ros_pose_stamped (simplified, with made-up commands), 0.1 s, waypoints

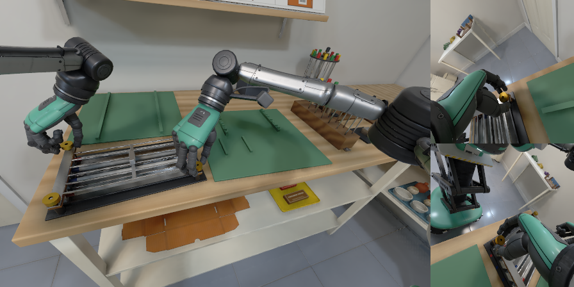R 482 -135 875, 0 -1 -100, -54 84 0, 24, tips 15 27 124, 24 66 126, 6 66 126, -10 41 65, -22 39 60. L 636 149 872, 0 1 -100, 12 -99 -1, 26, tips 15 -25 124, 24 -66 126, 6 -66 125, -10 -40 66, -21 -40 59. Base. Head -22 25. Camera 205 -35 1185, 69 -35 -63, -37 -92 10
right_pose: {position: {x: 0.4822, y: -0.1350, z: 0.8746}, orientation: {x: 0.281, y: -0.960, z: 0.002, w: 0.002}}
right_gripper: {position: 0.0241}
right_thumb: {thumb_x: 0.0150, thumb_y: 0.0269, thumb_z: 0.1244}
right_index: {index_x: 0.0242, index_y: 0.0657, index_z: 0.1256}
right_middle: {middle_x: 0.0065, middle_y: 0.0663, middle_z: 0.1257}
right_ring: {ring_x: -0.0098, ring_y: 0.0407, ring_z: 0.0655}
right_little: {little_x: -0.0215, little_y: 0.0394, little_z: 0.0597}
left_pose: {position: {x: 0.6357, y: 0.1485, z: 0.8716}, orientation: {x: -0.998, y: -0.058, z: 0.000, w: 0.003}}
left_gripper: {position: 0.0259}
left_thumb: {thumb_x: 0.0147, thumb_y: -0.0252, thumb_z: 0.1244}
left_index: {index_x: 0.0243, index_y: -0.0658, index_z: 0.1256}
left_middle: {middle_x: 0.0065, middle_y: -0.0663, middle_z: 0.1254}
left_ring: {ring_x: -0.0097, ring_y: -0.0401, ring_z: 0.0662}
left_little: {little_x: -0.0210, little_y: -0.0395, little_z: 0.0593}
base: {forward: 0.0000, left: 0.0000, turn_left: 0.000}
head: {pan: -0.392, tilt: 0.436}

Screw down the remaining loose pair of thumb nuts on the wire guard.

right_pose: {position: {x: 0.4812, y: -0.1353, z: 0.8751}, orientation: {x: 0.211, y: -0.977, z: 0.002, w: 0.002}}
right_gripper: {position: 0.0166}
right_thumb: {thumb_x: 0.0155, thumb_y: 0.0368, thumb_z: 0.1219}
right_index: {index_x: 0.0231, index_y: 0.0622, index_z: 0.1240}
right_middle: {middle_x: 0.0065, middle_y: 0.0627, middle_z: 0.1236}
right_ring: {ring_x: -0.0099, ring_y: 0.0407, ring_z: 0.0640}
right_little: {little_x: -0.0215, little_y: 0.0394, little_z: 0.0577}
left_pose: {position: {x: 0.6346, y: 0.1493, z: 0.8716}, orientation: {x: -1.000, y: 0.003, z: -0.001, w: 0.003}}
left_gripper: {position: 0.0232}
left_thumb: {thumb_x: 0.0147, thumb_y: -0.0304, thumb_z: 0.1242}
left_index: {index_x: 0.0233, index_y: -0.0653, index_z: 0.1251}
left_middle: {middle_x: 0.0065, middle_y: -0.0662, middle_z: 0.1244}
left_ring: {ring_x: -0.0097, ring_y: -0.0402, ring_z: 0.0656}
left_little: {little_x: -0.0216, little_y: -0.0396, little_z: 0.0588}
base: {forward: 0.0000, left: 0.0004, turn_left: -0.001}
head: {pan: -0.389, tilt: 0.435}
